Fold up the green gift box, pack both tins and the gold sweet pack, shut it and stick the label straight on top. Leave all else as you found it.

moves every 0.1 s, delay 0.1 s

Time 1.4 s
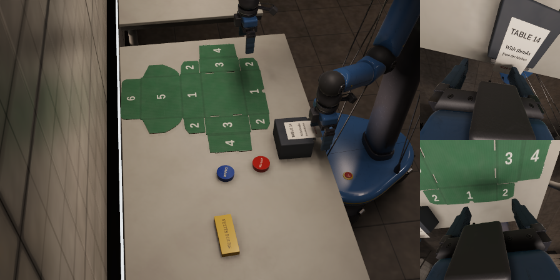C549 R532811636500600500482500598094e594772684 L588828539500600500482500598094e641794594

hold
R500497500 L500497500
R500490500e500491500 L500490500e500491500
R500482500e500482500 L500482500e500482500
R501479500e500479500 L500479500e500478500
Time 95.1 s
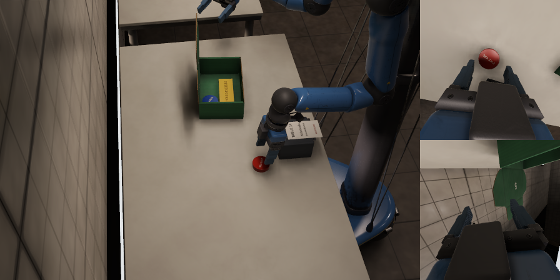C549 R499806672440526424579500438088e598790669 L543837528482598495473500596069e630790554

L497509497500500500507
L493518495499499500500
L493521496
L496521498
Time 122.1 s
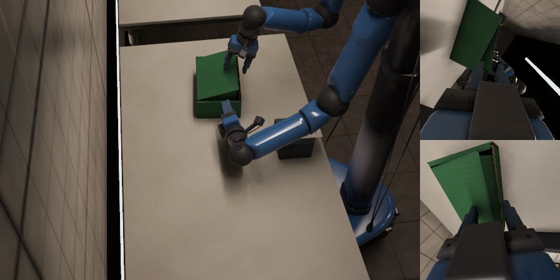C549 R522823615481598500598519501059e600791650 L514823567484512598468406506030e592789539

R506509500 L511497513490488499500
R506512501 L517495523487484499500
R506513501 L520494525485481500500
R504513501 L522494520485479500500
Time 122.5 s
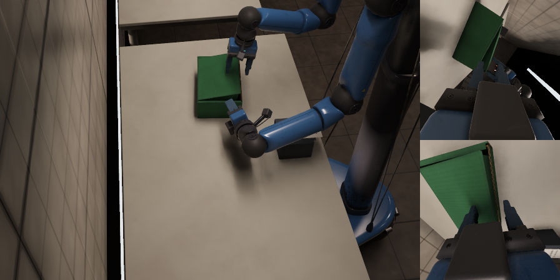C549 R524827615486599500599514501059e601791650 L519822572467528590464408515030e616792550

R502513500 L523494510486477499500
R500512500 L524494498487476498500
R499509499 L525495484488476498500
R499506500 L527497473490475499500
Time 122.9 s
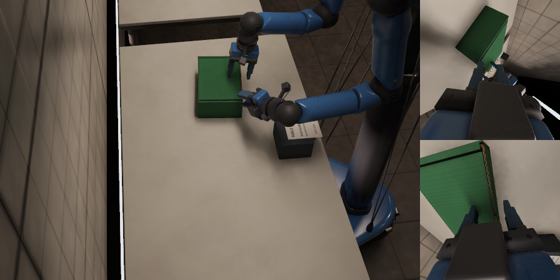C549 R525832615486599500599514501059e603791651 L530820575440547565455413521030e645786557

R500504500 L522498476493481499500
R500504500 L510499488497491500500
hold
hold
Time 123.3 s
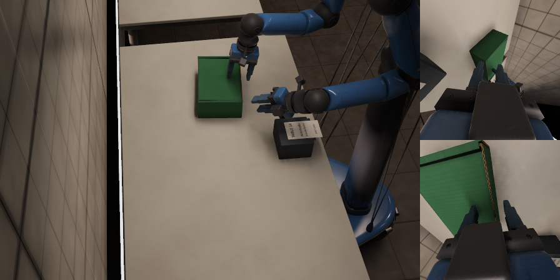C549 R525832615485599500599515501059e603791651 L538819567428552546451415518030e656781561

L498501500
hold
R500500500 L500500500500499499500
R500490500 L500500499499496499500
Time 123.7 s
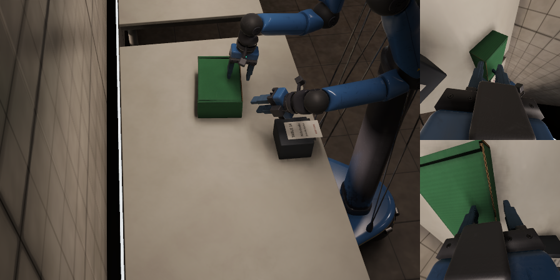C549 R525832615485599500599515501059e603791651 L537819567428552546450415518030e656781560

R496480504501496498500 L500499498498493500500
R486479516502487498500 L502498496498489500500
R477483528502478499500 L506498495497487500500
R472490534502473499500 L514498492496486500500
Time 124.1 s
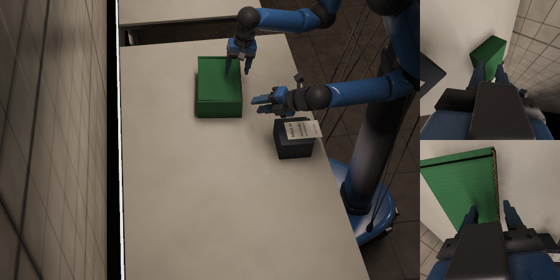C549 R521825619487599500598513515059e598790650 L538819565423554535447416513030e663777554

R470495536503472498500 L521497489497486500500
R470497536503472498500 L524497486498488501500
R470496536503471499500 L524497484498490501500
R471496536503471499500 L524497483497490500500
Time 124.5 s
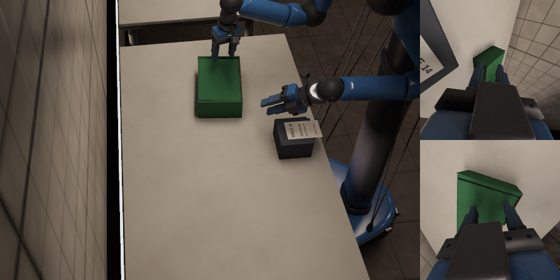C549 R508823635490600498583509555059e587788652 L547818560418554517446416507030e675768545

R471496536504471499500 L521497484498491500500
R470496536504471499500 L517498486499493500500
R470497536503471499500 L512499489499495500500
R470497537503472499500 L506500495
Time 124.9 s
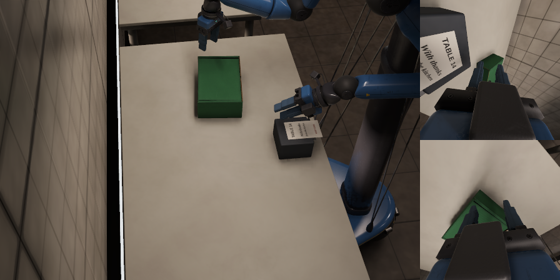C549 R495821651493600499552505585059e574783656 L556816554416555507445416503030e681762541

R472496535503473499500
R477497528503478499500 L500500500
R484498519502484500500
R493498509501492500500
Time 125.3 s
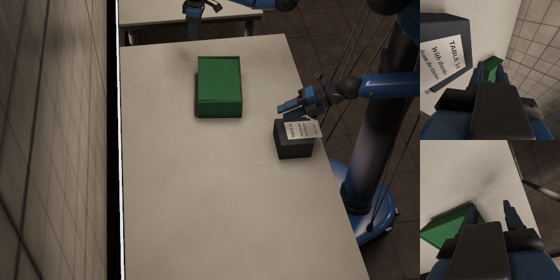C549 R483820665495600500518500598059e564777660 L557816553416555505445416503030e682761540

hold
hold
hold
hold
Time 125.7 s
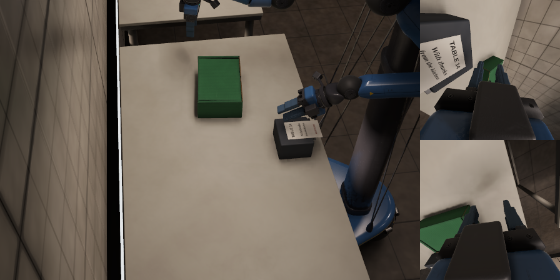C549 R483819667495600501513500599059e564777661 L557816553416555505445416502030e682761540

hold
B495499503
B482496511
B467492519
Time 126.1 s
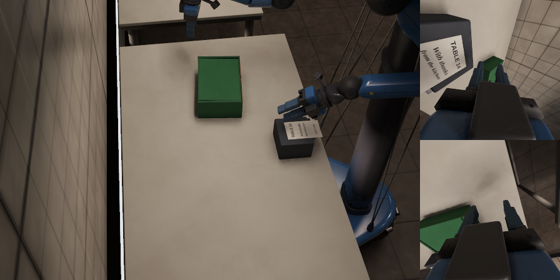C549 R483820665495600501512500599059e566777660 L559817553417555504445417502030e686761542

B455489526
B448487530
B447487531
B453489528
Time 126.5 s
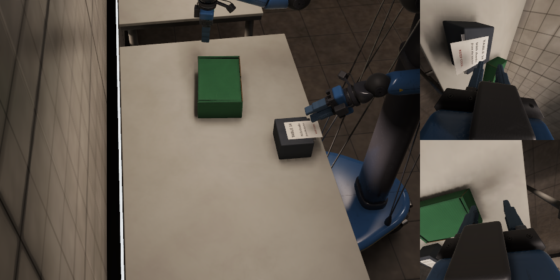C549 R502819658494600500504500600059e583777660 L588816552416554497446416497030e712761552

B464491522
B478494514
hold
hold
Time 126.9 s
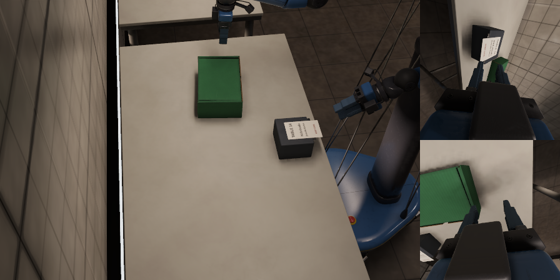C549 R511819655494600500499500600059e592777660 L602816554416554493446416495030e726761559

hold
hold
L503499500
hold
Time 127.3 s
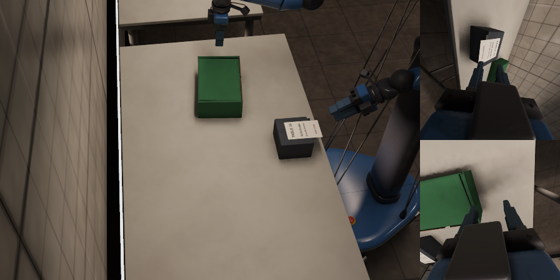C549 R509820654495600500499500600059e591777660 L599817553417555493445416494030e725761558

hold
hold
hold
hold
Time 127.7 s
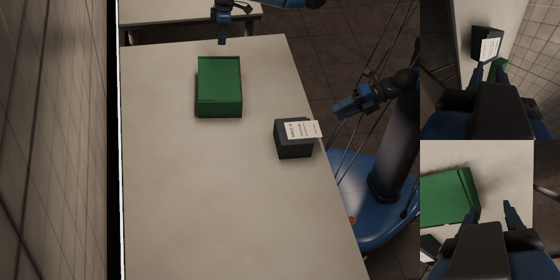C549 R510819654495600500499500600059e591777660 L600816553416555493446416494030e725761559

R499500500500500500460 L497505499
R501499500500500500460 L496510499
R502499500500500500460 L495514499
L492518498
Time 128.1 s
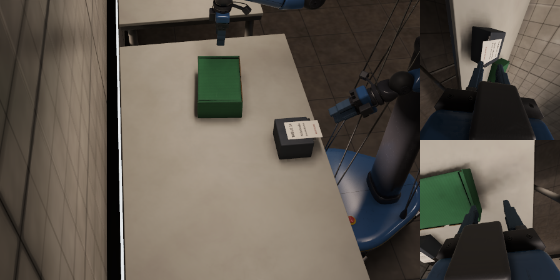C549 R510819654495600500499500600059e591777660 L598821553417555493446416494030e723764561

L490520498
L489520498499500500500
R499500500 L486516497
R500500500500500500460 L483511497
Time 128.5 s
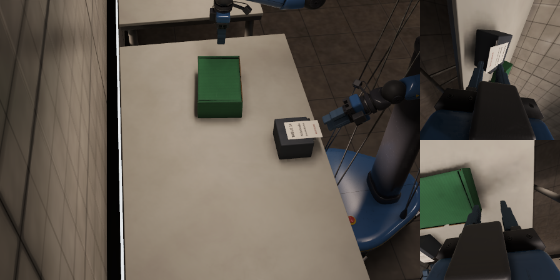C549 R510820654495600500499500600032e591777660 L593829552416554492446416495030e717770562

R500499500500500500468 L484506498
L487502499
L493501500
hold
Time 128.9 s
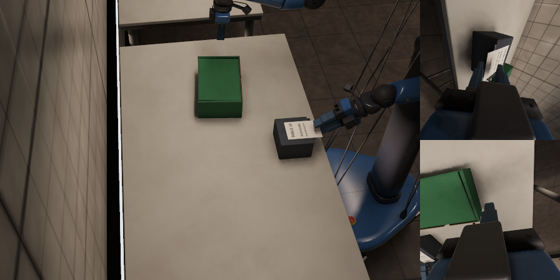C549 R510819654495600500499500600000e591777660 L587831551416554492446416495030e712774562

hold
R501500500
hold
hold
L501499500
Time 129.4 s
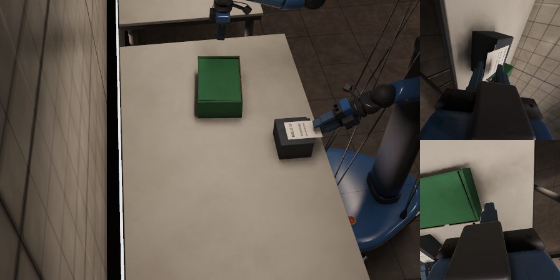C549 R510820654495600500499500600000e591777660 L587831551416554492446416495030e712774562

R501500500
L501500500
hold
hold
hold
L500500500500500500470
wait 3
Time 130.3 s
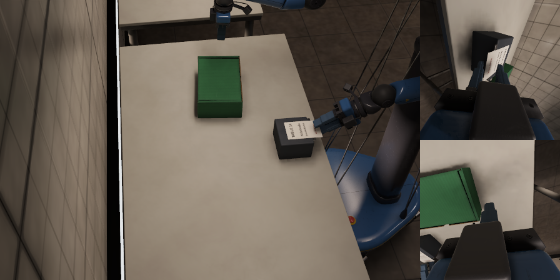C549 R510820654495600500499500600000e591777660 L587831551416554492446416495030e712773562

hold
hold
hold
hold
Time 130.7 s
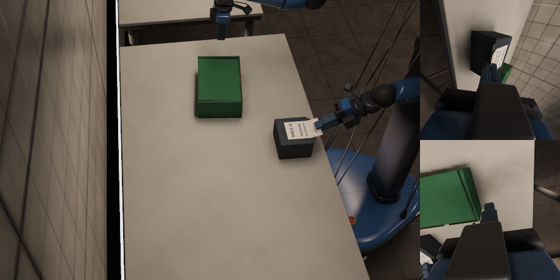C549 R510819654495600500499500600000e591777660 L587829551415553492448415495002e712773562

R499500500 L502504500
L502499500
L503493500
L502485500
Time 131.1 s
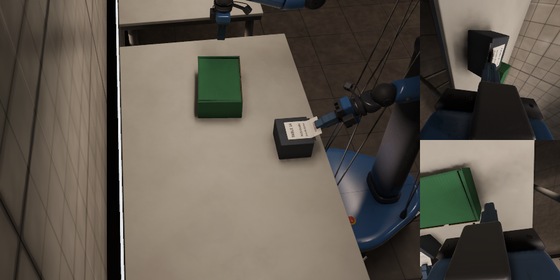C549 R510820654495600500499500600000e591777660 L586828551416553492447415495000e713773563

L500472501
L495458501
L486458507
L474468517
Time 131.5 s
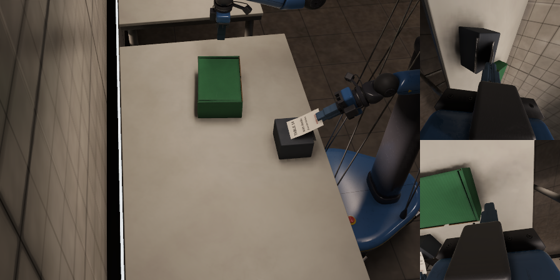C549 R510819654495600500499500600000e591777660 L585814551416554492446416495000e713773559

L465479525500501501500
L461488529
L460493532500502501500
L461494534500502502500
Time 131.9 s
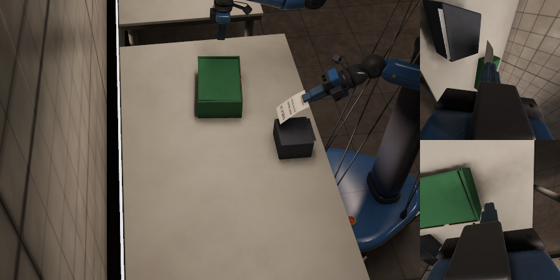C549 R510820654495600500499500600000e591777660 L570806563416554493447416496000e694784547

L462495534500501502500
L462495533500502501500
L461495533500502501500
L461497532500502501500
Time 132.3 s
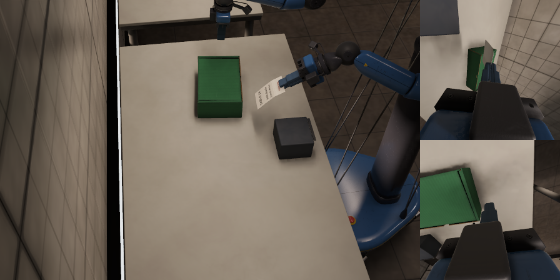C549 R510819654495600500499500600000e591777660 L553803578414551495449414497000e672790551

L461499533500502502500
L461502533
L461503533500502501500
L462504533500502501500
